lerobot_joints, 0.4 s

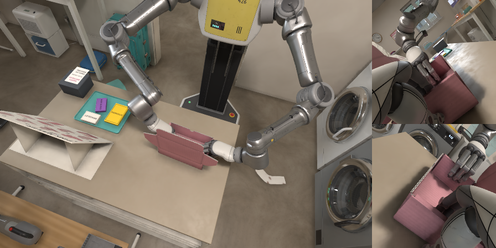R joints 58 46 -70 93 92 -45 -41, 643 -113 19, 7 1 -100, 6 100 1, 36, tips 14 25 134, 25 78 136, 7 77 135, -11 77 131. L joints 50 42 -54 78 124 -55 -80, 649 91 39, 3 -43 -90, 8 90 -43, 16, tips 16 -36 133, 25 -68 135, 6 -69 135, -11 -68 131. Torso joints 765. Base. Camera 1080 91 896, -53 -14 -84, -32 94 5
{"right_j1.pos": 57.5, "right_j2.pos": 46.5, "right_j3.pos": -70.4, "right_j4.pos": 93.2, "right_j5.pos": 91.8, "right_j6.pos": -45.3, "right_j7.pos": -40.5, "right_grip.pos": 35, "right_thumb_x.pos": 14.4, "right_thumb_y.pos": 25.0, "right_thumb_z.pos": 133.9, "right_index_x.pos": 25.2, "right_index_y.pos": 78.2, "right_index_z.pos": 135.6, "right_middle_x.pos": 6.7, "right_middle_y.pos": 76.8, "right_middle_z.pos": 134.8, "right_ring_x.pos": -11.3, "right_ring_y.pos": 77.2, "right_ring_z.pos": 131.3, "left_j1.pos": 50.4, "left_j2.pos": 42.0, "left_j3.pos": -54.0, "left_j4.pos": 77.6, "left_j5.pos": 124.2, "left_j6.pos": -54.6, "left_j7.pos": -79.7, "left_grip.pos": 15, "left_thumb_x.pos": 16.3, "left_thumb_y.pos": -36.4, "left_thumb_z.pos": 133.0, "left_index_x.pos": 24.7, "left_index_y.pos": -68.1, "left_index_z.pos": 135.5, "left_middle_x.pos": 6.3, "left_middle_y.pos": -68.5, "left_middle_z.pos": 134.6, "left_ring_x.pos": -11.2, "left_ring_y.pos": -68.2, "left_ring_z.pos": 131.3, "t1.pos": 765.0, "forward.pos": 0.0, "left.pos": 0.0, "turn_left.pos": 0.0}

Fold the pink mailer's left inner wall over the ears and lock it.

{"right_j1.pos": 57.4, "right_j2.pos": 45.9, "right_j3.pos": -71.2, "right_j4.pos": 92.5, "right_j5.pos": 90.9, "right_j6.pos": -45.3, "right_j7.pos": -40.3, "right_grip.pos": 39, "right_thumb_x.pos": 14.6, "right_thumb_y.pos": 25.3, "right_thumb_z.pos": 134.0, "right_index_x.pos": 25.1, "right_index_y.pos": 85.0, "right_index_z.pos": 136.6, "right_middle_x.pos": 6.7, "right_middle_y.pos": 76.8, "right_middle_z.pos": 134.8, "right_ring_x.pos": -11.2, "right_ring_y.pos": 77.3, "right_ring_z.pos": 131.2, "left_j1.pos": 57.7, "left_j2.pos": 44.1, "left_j3.pos": -65.7, "left_j4.pos": 85.5, "left_j5.pos": 110.5, "left_j6.pos": -48.0, "left_j7.pos": -62.2, "left_grip.pos": 0, "left_thumb_x.pos": 14.3, "left_thumb_y.pos": -62.0, "left_thumb_z.pos": 123.1, "left_index_x.pos": 22.5, "left_index_y.pos": -50.8, "left_index_z.pos": 129.5, "left_middle_x.pos": 6.3, "left_middle_y.pos": -60.5, "left_middle_z.pos": 131.6, "left_ring_x.pos": -11.2, "left_ring_y.pos": -62.5, "left_ring_z.pos": 129.4, "t1.pos": 764.4, "forward.pos": 0.0, "left.pos": -0.2, "turn_left.pos": 0.0}
